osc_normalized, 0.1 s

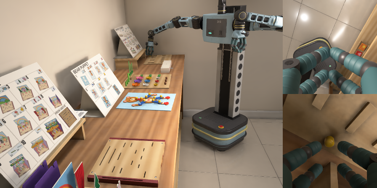R 235 -769 818, 21 -4 -98, 18 98 0, 21, tips 19 -19 131, 19 18 131, -19 19 131, -19 -19 131. L 340 353 1005, 0 0 -100, 91 -41 0, 0, tips 19 7 130, 19 -7 131, -19 -8 131, -19 5 130. Base. Camera 1743 1239 1343, -52 -77 -37, -81 58 -7

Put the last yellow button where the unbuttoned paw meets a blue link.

[0.005, 0.002, -0.011, 0.000, 0.000, 0.000, 0.63, 0.000, 0.000, 0.000, 0.000, 0.000, 0.000, 0.000, 0.000, 0.000, 0.000, 0.000, 0.000, 0.000, 0.000, 0.000, 0.000, 0.000, 0.000, 1.00, 0.000, 0.000, 0.000, 0.000, 0.000, 0.000, 0.000, 0.000, 0.000, 0.000, 0.000, 0.000, 0.000, 0.000, 0.000]
